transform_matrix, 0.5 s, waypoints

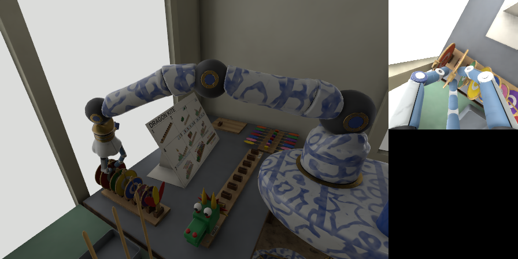R 710 251 143, 29 -12 -95, -96 -3 -29, 20, tips 0 -18 147, 16 9 147, -16 9 147. Base. Camera 114 580 592, 50 -73 -46, -84 -54 -4
matrix: -0.009 -0.958 0.287 0.710 -0.993 -0.026 -0.116 0.251 0.119 -0.286 -0.951 0.143; gripper: 0.020; thumb: 0.000 -0.018 0.147; index: 0.016 0.009 0.147; middle: -0.016 0.009 0.147
base: 0.000 0.000 0.000

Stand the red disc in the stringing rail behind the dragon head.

matrix: -0.008 -0.958 0.287 0.710 -0.993 -0.026 -0.116 0.251 0.118 -0.286 -0.951 0.143; gripper: 0.000; thumb: 0.000 -0.013 0.147; index: 0.007 0.004 0.146; middle: -0.006 0.003 0.147
